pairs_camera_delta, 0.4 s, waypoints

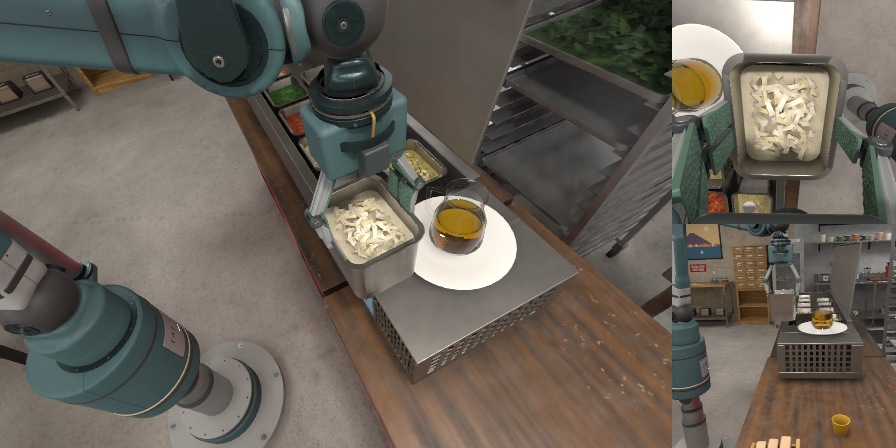R 47 -8 528, 14 61 78, -89 42 -18, 123. Camera 779, -13 -60 -79

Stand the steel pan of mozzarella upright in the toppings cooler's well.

position x=-23 y=-107 z=+98 rotation rx=+1.0 ry=-0.1 rz=+0.6 grip=-10
